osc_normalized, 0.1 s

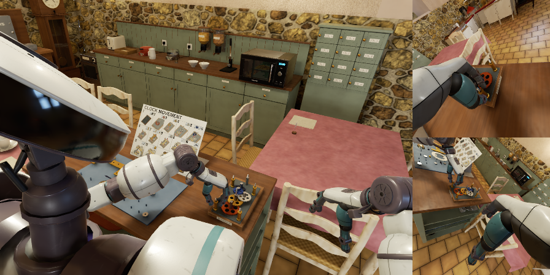R 495 -456 251, 0 0 -100, 87 50 -1, 119, tips 21 -14 152, 30 130 154, 6 130 155. L 652 -70 75, 0 -3 -100, -48 88 -3, 16, tips 21 -40 153, 34 -77 155, 9 -76 154. Base. Camera -108 -245 837, 83 25 -50, 30 -95 3

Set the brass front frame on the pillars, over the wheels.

[0.000, 0.000, 0.000, 0.000, 0.000, 0.000, -1.00, 0.000, 0.000, 0.000, 0.000, 0.000, 0.000, 0.000, 0.000, 0.000, 0.000, 0.000, 0.009, 0.000, 0.000, 0.000, 0.71, 0.000, 0.000, 0.000, 0.000, 0.006, 0.000, 0.000, 0.000, 0.000, 0.000, 0.000, 0.000]
